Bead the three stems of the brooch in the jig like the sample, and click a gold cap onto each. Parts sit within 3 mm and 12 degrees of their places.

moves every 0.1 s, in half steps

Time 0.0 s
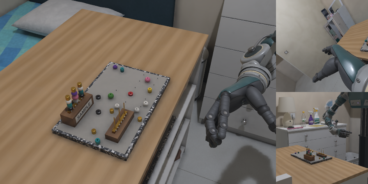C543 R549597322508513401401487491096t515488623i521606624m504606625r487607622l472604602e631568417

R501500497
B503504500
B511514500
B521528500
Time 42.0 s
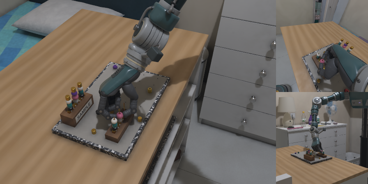C543 R488634364509591459403499477005t517531607i518559609m507543569r490541561l478540555e555528409

Rt500498500i500501500
R500498496t500497500i500502500
R500494496500502500500t500497500i500503500
R501486497502514499500t499493501i499509499m500500501r500500501l500500501
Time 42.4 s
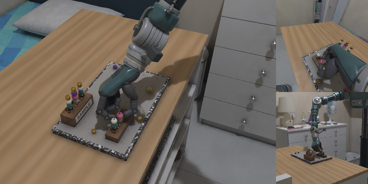C543 R487633364509591458403499478010t517527607i518562609m507543569r490541561l478540555e555528409

R502478499504526498500t500494500i499509499m500500503r500500502l500500502
R502472499504534496500t500498499m500500504
R500468500506538495500r500500502l500500502
R496468502506540495500r500500502
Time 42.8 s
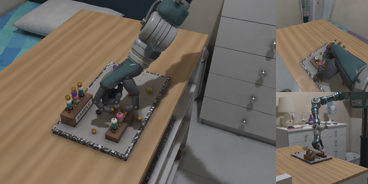C543 R487627364502592460400503502018t517524606i517570608m507543573r490541564l478540558e561528415

R494470505506538495500m500500501
R488474508507538496500r500500502
R485478510507538496500l500499501
R482484513507540496500
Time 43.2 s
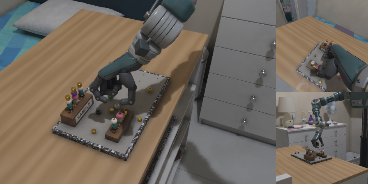C543 R484623367494593465404505528018t517524606i517570608m507543574r490541566l478540559e567531418

R481488516504540496500l501499501e494508492
R479492515504538496500
R479496515507538496500
R479502515507538496500
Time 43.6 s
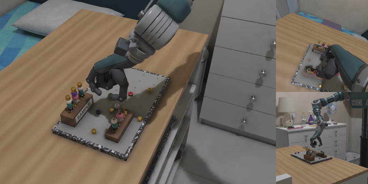C543 R479622371488595470415506553018t517524606i517570608m507543574r490541566l479539560e565533416

R479504517506540495500
R479508517506540495500
R482516513506538495500
R485522510507538496500e471520463
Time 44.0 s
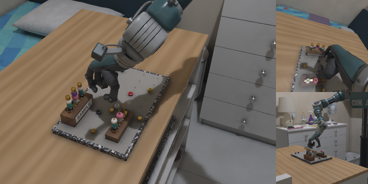C543 R475624375485596477433507574018t517524606i517570608m507543574r490541566l479539560e561537410

R488524508507540496500
R491526504507540496500
R493528504506538495500
R495528503506538495500
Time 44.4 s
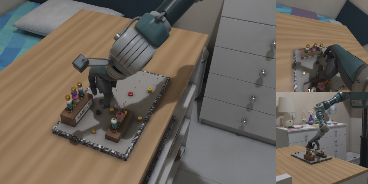C543 R473630376483597486455505589018t517524606i517570608m507543574r490541566l479539560e556542402

R496528500506538495500
R497528499507540496500
R499530498507538496500e472524436
R501530497507538496500
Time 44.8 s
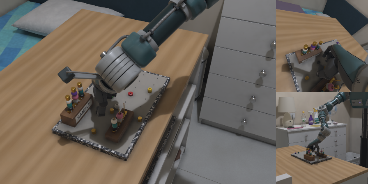C543 R472636377483598495481502598018t517524606i517570608m507543574r490541566l479539560e551548391

R501526497507534496500
R503516496504522498500
R501504497502510499500
R502498499
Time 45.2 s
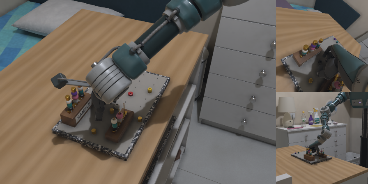C543 R472639377484599499495500600018t517524606i517570608m507543574r490541566l479539560e548551383

hold
hold
hold
R500508500t500503500i500497500
R499516503t500505500i500495500
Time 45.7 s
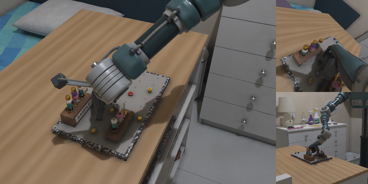C543 R472639377484599499494500600017t517524606i517570608m507543574r490541566l479539560e548551382

R498520501i500495500
R498518501i501495500
R499514498i501495500
R502510499t501501500i501495500
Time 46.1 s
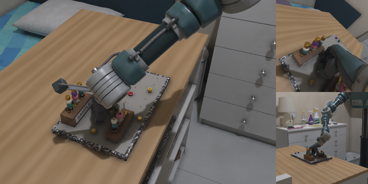C543 R472643378484599499494500600009t517529606i518563608m507543574r490541566l479539560e548553379

Rt500502500i500495500
Rt500504500i500495500
Rt500504500i500495500
Rt500504500i500495500
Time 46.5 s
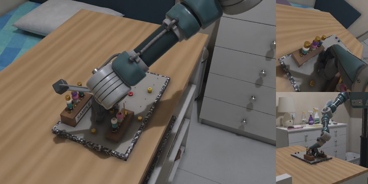C543 R472643378484599499495500600004t517532606i518559608m507543574r490541566l479539560e548553378

Rt500500499i500499499
Rt500500499i500498498m500500498r500500498l500500498
Rt501502499i501497498m500500497r500500497
Rl500500498
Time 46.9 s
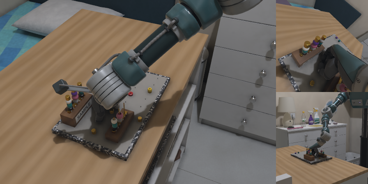C543 R472644378484599499494500600003t517532606i518558607m507543572r490541565l479539558e548553378

R501498497m500500497r500500497l500501498
R501494497
R501490497
R501482497500494500500
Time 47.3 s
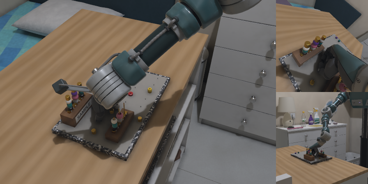C543 R472643378484599499494500600003t518533606i519558608m507543569r490541562l479540556e548553379

R502470499500484500500
R506456499502472499500e510470560
R513448498500464500500e514460573
R522446496500460500500
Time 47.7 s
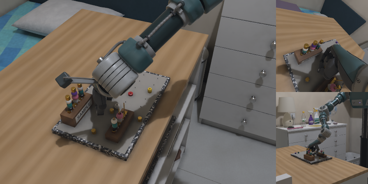C543 R473635377484599497478500598003t518533606i519558608m507543569r490541562l479540556e550548390

R532450493500458500500
R540458487500458500500
R547464486500458500500
R550470484500458500500e534466559
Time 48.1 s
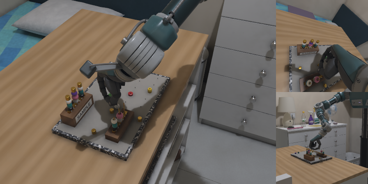C543 R480627376486599493451499587003t518533606i519558608m507543569r490541562l479540556e557541404

R553474485500458500500e533466553
R548486485500462500500
R541500488500466500500
R527510491500474500500
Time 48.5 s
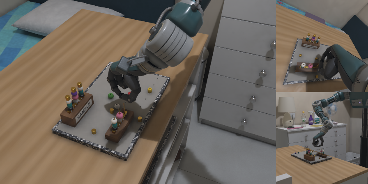C543 R490624373488599490430499571003t518533606i519558608m507543569r490541562l479540556e563536413

R513508494
R503502496499496498500
hold
R499498498500500500500
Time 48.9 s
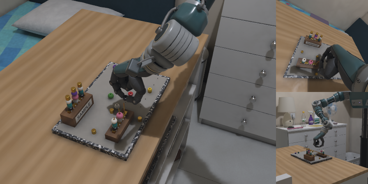C543 R491625373489599488425500566003t518533606i519558608m507543569r490541562l479540556e565536414

hold
hold
R499500494
R496502491
R495504489
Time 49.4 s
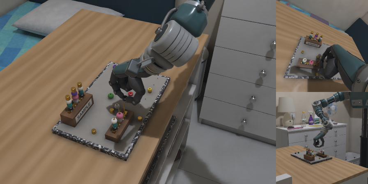C543 R491625372489599488425500567003t518533606i519558608m507543569r490541562l479540556e564536414

R496504491
R498504492
R500504496
R501506497
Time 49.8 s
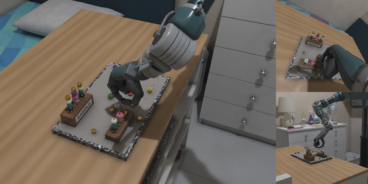C543 R490626371489599488425500567003t518533606i519558608m507543569r490541562l479540556e564537413

R501506497
R501508497
R501512497
R502520499e496508493
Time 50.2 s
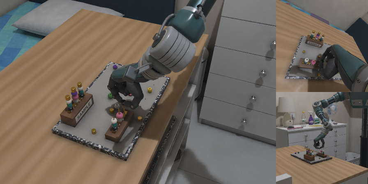C543 R490628371489599489425499567003t518533606i519558608m507543569r490541562l479540556e564538412

R501526497e496510491
R501530497e496514488
R501532497e498518487
R501526497
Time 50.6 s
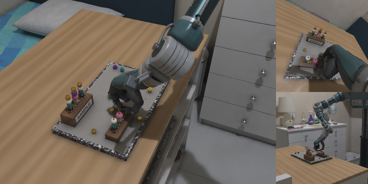C543 R490634371489599489425500567003t518533606i519558608m507543569r490541562l479540556e563541410

R501518497
hold
R501502497
hold
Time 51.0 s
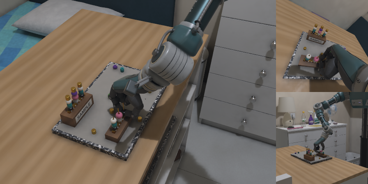C543 R490636371489599488425500567003t518533606i519558608m507543569r490541562l479540556e563542409

hold
R501500497t499501499i500498500
R501502497i500499500
Rt500499500i500500499
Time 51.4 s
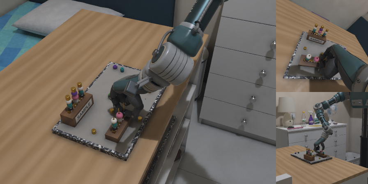C543 R490637371489599488425500567003t518533606i519558608m507543569r490541562l479540556e563542409

Ri500501499
Rt501498500i500502499
R502494499t500497501i500503500
R500484504t500496500i500504500
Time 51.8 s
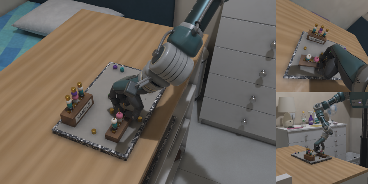C543 R490637371489599488425500567006t518531607i519560607m507543569r490541562l479540556e563542409

R500474513t499493500i499509500m500500502r500500502l500500501
R499478538499506503500t499495499m500500503l500500502
R500486563496514506500i499505500m500500504l500499503e525486528
R500496576494524510500r500500502e530494525
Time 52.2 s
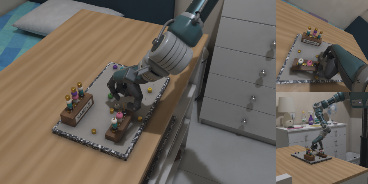C543 R490633378487598488428499570017t517524606i518569607m507543572r490541564l478540558e566540413

R501502578493530513500e530504521
R501506578494534514500r500500502e532512515
R500506576494536514500e528514511
R500506576494536514500e527512509
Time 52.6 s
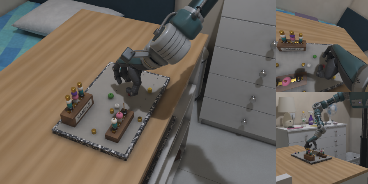C543 R489633394475596487446497584017t517524606i517569607m507543574r491540566l478539559e572541417

R500508576494534514500e523514506
R500508576494534514500e520514504
R499506574492536515500e516514501
R500508576492536515500e513514500
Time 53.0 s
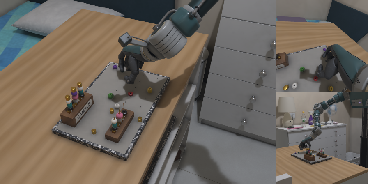C543 R488635410463592489468498595017t517524606i517569607m507543574r491540566l478539559e577543418

R500510572494534514500e510514497
R500512558496524511500
R499514538498514505500
R500510518
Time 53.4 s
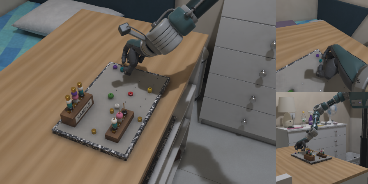C543 R488638423455589493485500599017t517524606i517569607m507543574r491540566l478539559e578546417

hold
hold
hold
R496506500t500505500i500495500
